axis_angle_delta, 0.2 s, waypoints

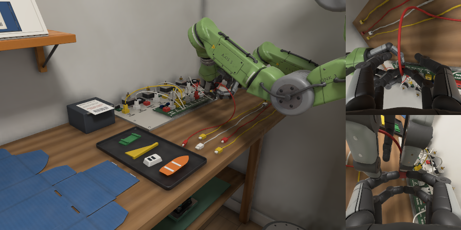R 478 8 87, 43 72 -54, 86 -15 49, 10, tips 18 -14 130, 18 13 130, -18 6 130, -18 -6 130. L 448 32 115, 10 -57 -82, 36 78 -50, 48, tips 18 31 147, 18 -33 147, -18 -9 143, -18 7 143. Base. Camera -28 831 416, 60 -69 -41, -75 -66 1

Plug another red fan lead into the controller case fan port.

right position: 0.0 0.0 0.0; gripper: 0.0; thumb: 0.0 0.3 -0.2; index: -0.2 -0.6 -0.3; middle: 0.0 -0.4 -0.2; ring: 0.0 0.4 -0.2
left position: 0.0 0.0 0.0; rotation: -0.74 -0.16 -0.65 0.1; gripper: 4.8; thumb: 0.0 0.0 0.0; index: 0.0 0.0 0.0; middle: 0.0 1.7 -0.9; ring: 0.0 -1.8 -1.0
base: 0.0 0.0 0.0
